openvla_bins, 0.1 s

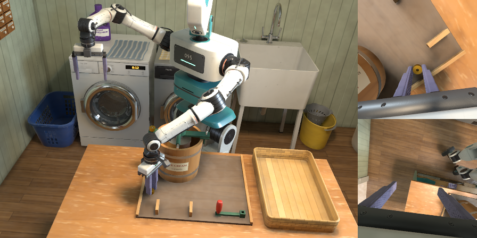R -428 -207 1724, -4 84 54, 100 2 4, 123. L -120 309 1544, -4 84 54, -54 44 -72, 27. Base. Camera 1139, 4 -84 -55

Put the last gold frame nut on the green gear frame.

132 131 126 129 106 114 181 130 116 120 128 129 129 0 128 128 128
